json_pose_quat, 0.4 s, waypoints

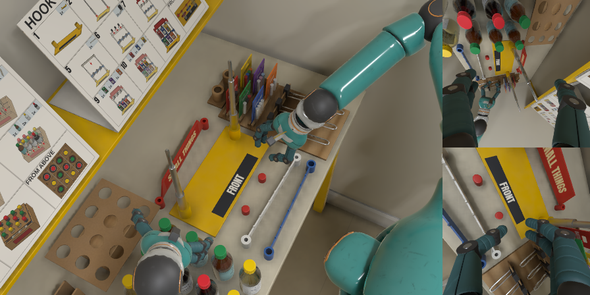R 444 -257 119, 45 13 -88, 84 -38 37, 30, tips 0 -24 145, 12 23 146, -12 23 146. L 481 94 303, 36 -54 -76, 93 12 35, 126, tips 0 75 145, 12 -74 147, -12 -74 147. Base. Camera 168 352 1208, 30 -44 -85, -88 -48 -6
{"right": {"position": [0.444, -0.257, 0.119], "rotation": [0.078, 0.800, 0.549, 0.227], "gripper": 0.030, "thumb": [0.000, -0.024, 0.145], "index": [0.012, 0.023, 0.146], "middle": [-0.012, 0.023, 0.146]}, "left": {"position": [0.481, 0.094, 0.303], "rotation": [0.336, 0.659, 0.669, -0.070], "gripper": 0.126, "thumb": [0.000, 0.075, 0.145], "index": [0.012, -0.074, 0.147], "middle": [-0.012, -0.074, 0.147]}, "base": [0.000, 0.000, 0.000]}

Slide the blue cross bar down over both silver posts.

{"right": {"position": [0.387, -0.199, 0.095], "rotation": [0.151, 0.734, 0.659, 0.057], "middle": [-0.012, 0.022, 0.146]}, "left": {"rotation": [0.337, 0.659, 0.669, -0.070]}}
